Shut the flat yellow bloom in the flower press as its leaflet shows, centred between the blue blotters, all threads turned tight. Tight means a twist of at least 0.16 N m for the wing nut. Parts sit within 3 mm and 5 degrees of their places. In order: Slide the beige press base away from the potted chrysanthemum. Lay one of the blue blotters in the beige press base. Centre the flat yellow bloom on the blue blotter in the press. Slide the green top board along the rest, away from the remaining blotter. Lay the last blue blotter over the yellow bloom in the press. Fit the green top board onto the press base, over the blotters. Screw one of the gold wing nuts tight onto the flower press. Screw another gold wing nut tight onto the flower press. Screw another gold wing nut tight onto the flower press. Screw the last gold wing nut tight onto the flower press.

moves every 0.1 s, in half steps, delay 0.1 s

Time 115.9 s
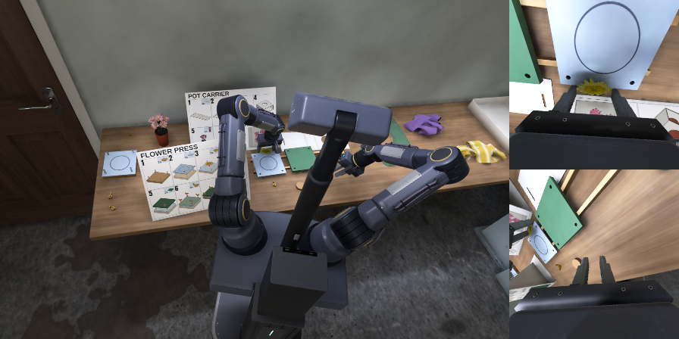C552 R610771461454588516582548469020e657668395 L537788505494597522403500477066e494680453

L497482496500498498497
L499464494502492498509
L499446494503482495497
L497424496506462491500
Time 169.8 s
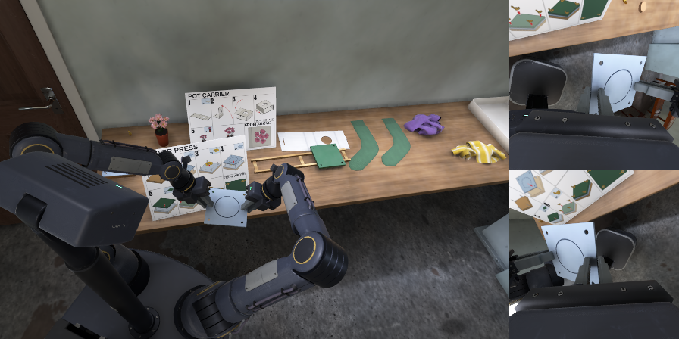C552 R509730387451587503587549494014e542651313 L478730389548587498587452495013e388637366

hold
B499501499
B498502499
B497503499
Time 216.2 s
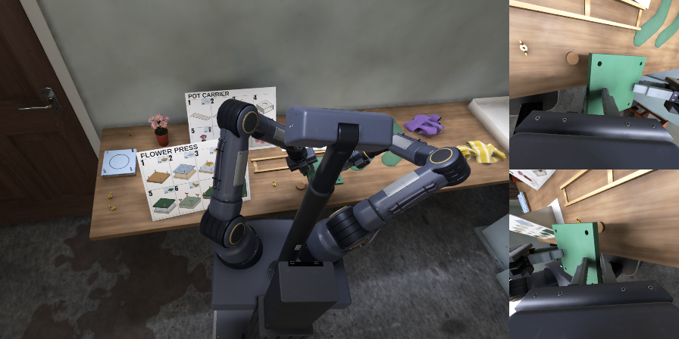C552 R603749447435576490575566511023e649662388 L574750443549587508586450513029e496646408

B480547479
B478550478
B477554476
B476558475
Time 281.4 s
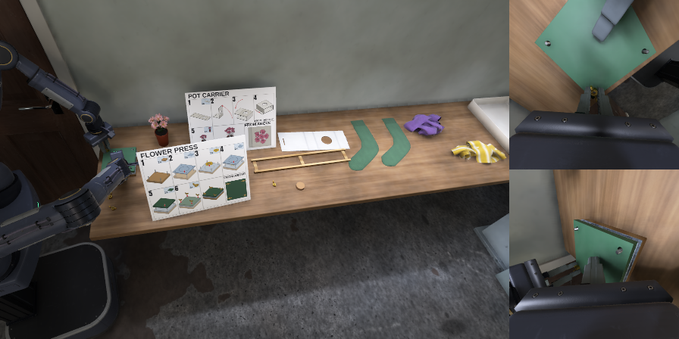C552 R372779471470566569526575440000e389698364 L353780484500600499441499419012e301662483

hold
hold
hold
hold
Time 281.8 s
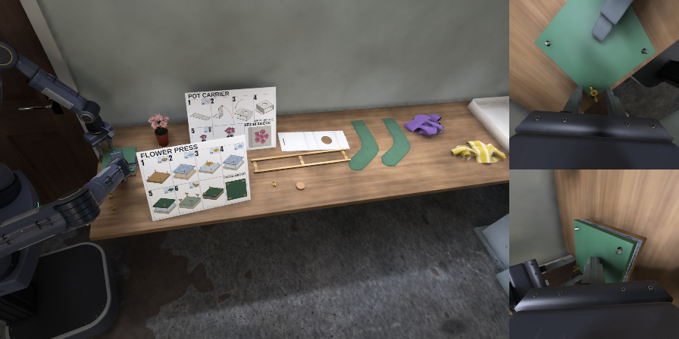C552 R372779471470566569526575440000e389698364 L353780484500600499441499419043e301662483

R499496497 L499494497
R499494497 L499488497
R499486496 L499474496
R501476490 L501460492501500496500
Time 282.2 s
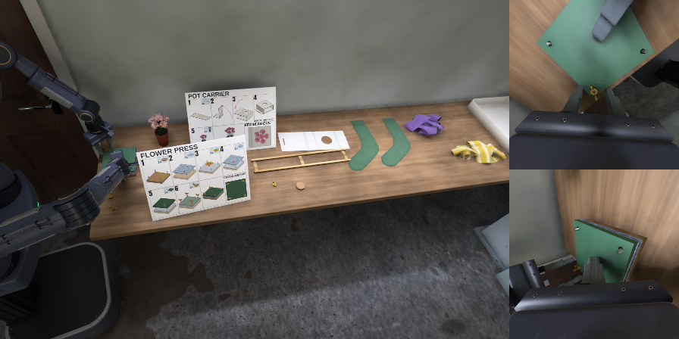C552 R372778470470566569526575440000e389698364 L353778484500600499441499419043e301661483

R502462482501498498500 L509442482501500490500
R502454471498496495540 L515428469500500483500
R499450449496492488500 L524416456500500477500
R494452428492486480500 L530412445500500470500
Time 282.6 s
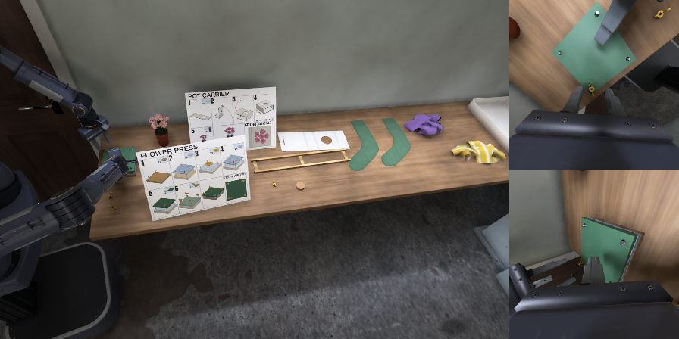C552 R373770466471567568529574439000e388691360 L355765480509600500441505419043e294654478

R490454407490482475500 L533410437499500468500
R486460395486478474500 L534414436499500468500
R484468390486476474500 L534418434501500468500
R483474388486474474500 L535418432501500468500
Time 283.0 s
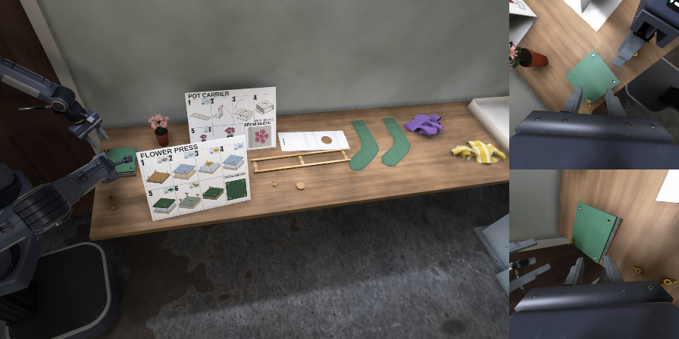C552 R371761445475578558551561440040e382672349 L363746466533594500444519419043e282644467

R482480383484472473500 L536420428499500468500
R482486383483472475500 L538422429499500468500
R483492398486476480500 L534432436499500472500
R485496416486480485500 L526446445500500477500
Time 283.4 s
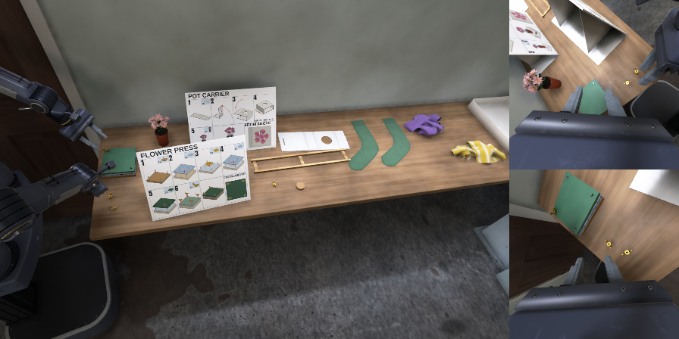C552 R367757421481587545572543446040e373657336 L371729451554584500451532419043e273639458

R491498442491486488500 L518464462499500485500
R494500468496492494500 L509482480501500492500
R498500489 L505494493
hold
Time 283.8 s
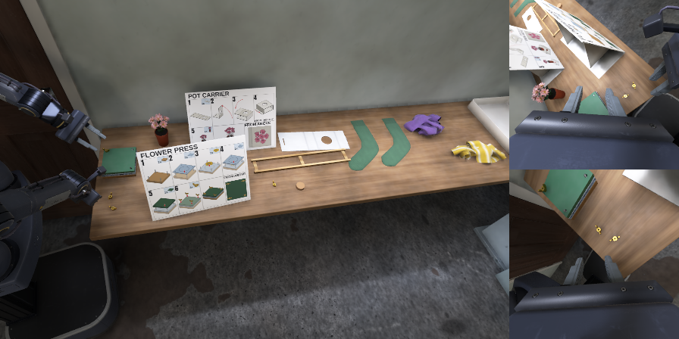C552 R365757410484591539580535451040e367652330 L375722444562578500454537419043e270638455

R498498499498500499500
hold
hold
hold
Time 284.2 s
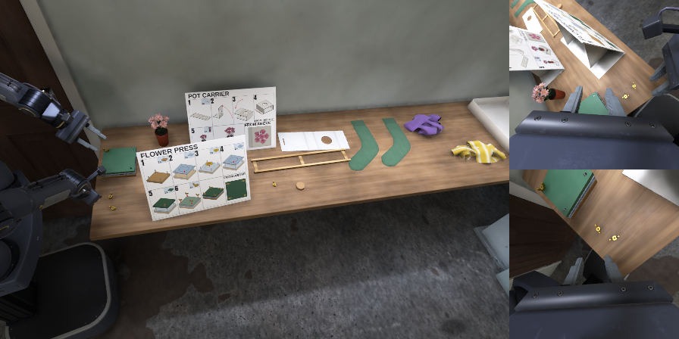C552 R365757410484591538580535451040e367652330 L375722444562578500454537419043e271638455

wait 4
B500499503
B499497510
L498498499 B499494520
B498491531
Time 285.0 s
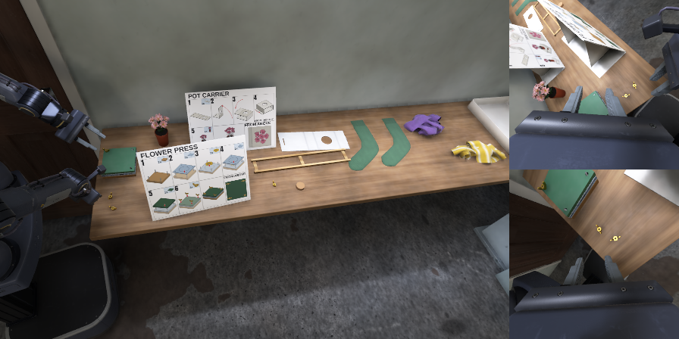C552 R365757411483591538581535452040e367652330 L373722446562578501456537418043e270638455

B498489542
B497486552
B497484558
B496482565
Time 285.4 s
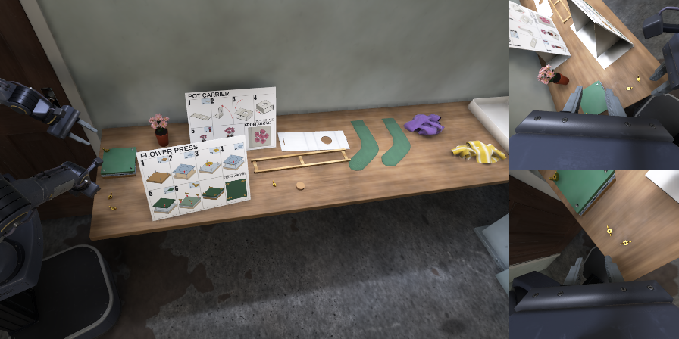C552 R360757417478591535586535464040e373652337 L364722453562578510467537413043e260638448

B496480570
B497479574
B497478578
B496478579
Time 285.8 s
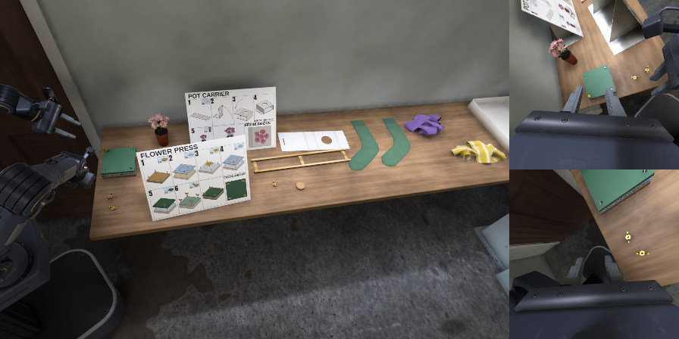C552 R350757425471591529592535484040e381652348 L346722460558578523487537408043e247638434

B496479576
B496479576
B497480572
B497481566
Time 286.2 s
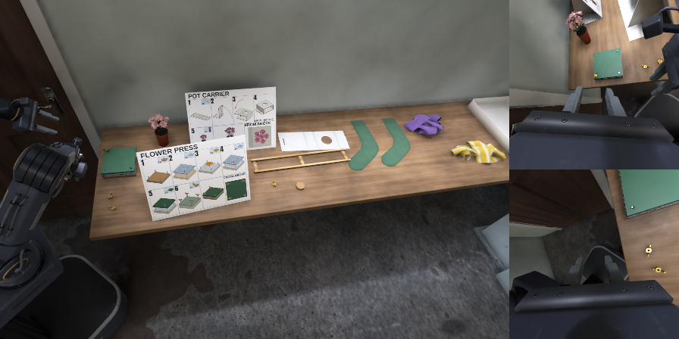C552 R339757430465591522594535505040e386652363 L327722464551578536509537407043e236638415

B497483560
B497486550
B498489542
B498491532
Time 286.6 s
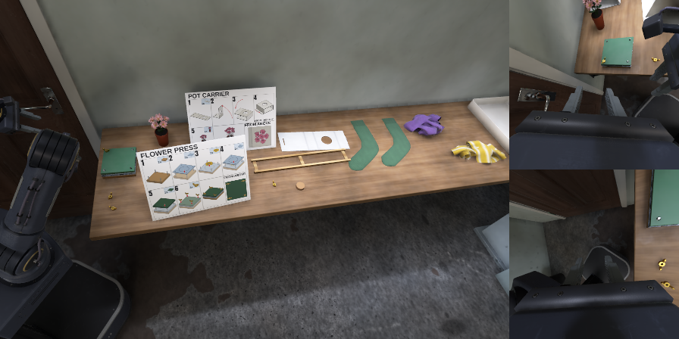C552 R330757433462591515591535521040e387652376 L312722464544578544525537410043e231638399

B498494520
B499497510
hold
hold
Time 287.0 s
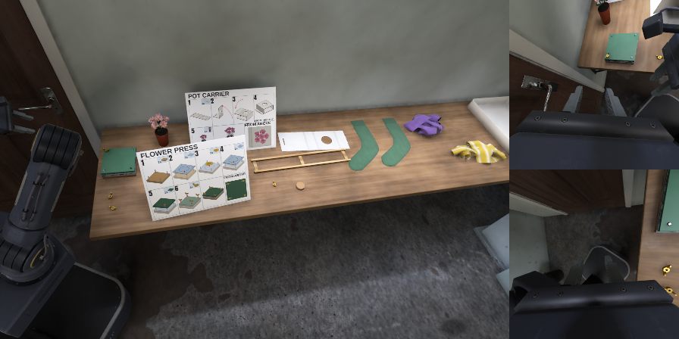C552 R327757433461591513590535526040e387652380 L308722463542578546529537412043e230638393

hold
hold
R512504493500496496500
R530512488501490491500
